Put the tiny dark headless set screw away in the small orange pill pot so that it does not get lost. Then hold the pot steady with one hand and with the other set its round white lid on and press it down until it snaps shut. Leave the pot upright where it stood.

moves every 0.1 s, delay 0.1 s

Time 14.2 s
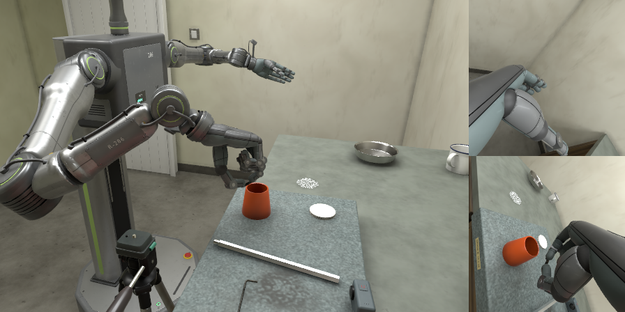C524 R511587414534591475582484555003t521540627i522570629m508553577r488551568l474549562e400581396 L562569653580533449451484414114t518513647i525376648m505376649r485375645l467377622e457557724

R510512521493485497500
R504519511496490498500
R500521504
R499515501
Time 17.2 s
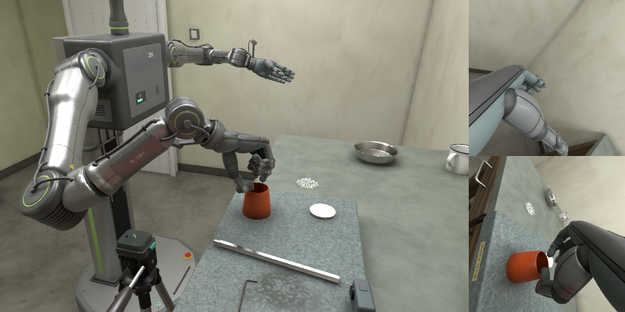C524 R516594422543587475568486572013t521534627i521578630m508552587r488547575l474548568e406591402 L562569653580533449451484414114t518513647i525376648m505376649r485375645l467377622e457556725

R498475500r500500502l500500502
R499479500r500501502l500500501
R499487500l500499501
hold
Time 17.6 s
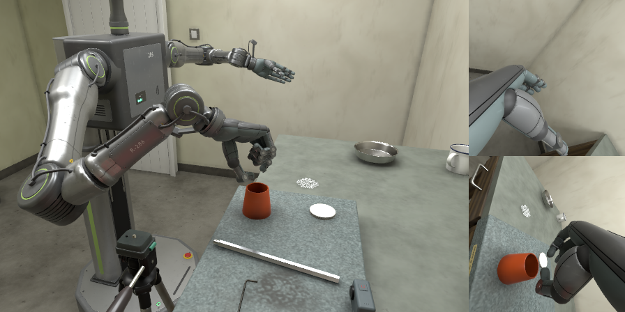C524 R516586423543587475568486572013t521534627i521578630m508552588r488547578l474548570e408586400 L562569653580533449451484414114t518513647i525376648m505376649r485375645l467377622e457556725

Rl501499501
hold
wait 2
Li501500500r500510501l500502501
Li502500500m501500500r500544495l502524508
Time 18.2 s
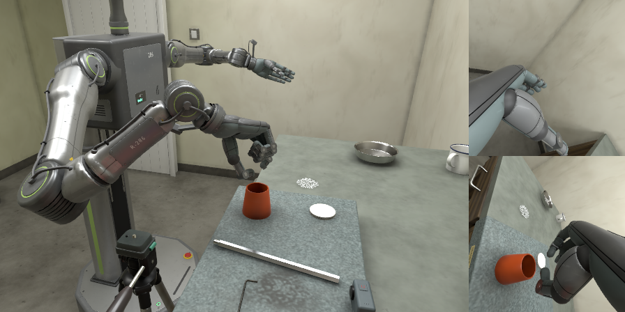C524 R516585423543587475568486572013t521534627i521578630m508552588r488548579l475546571e408585400 L562569653580533449451484414114t518513647i525376648m505376649r485375645l467377622e457556725

Li503500500m502500500r502573464l506561497
Lm503500500r503563440l509573465
Lm502500500r502533446l506550443
Lr501507471l503517455
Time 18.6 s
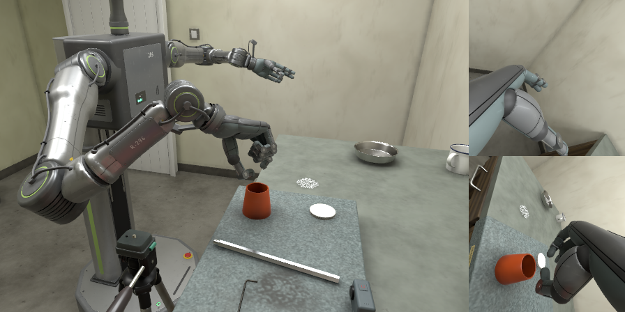C524 R516585423543587475568486572013t521534627i521578630m508552588r488548579l475546571e408585400 L562569653580533449451484414114t518513647i528376648m507376649r487446612l472437620e457556725

Lr501501493l500500478
Lr501500497l500498495
Rt500499502i500502502m500500501 Lr500500497l500499496
Rt500493510i499511512m499501511 Lr500499495
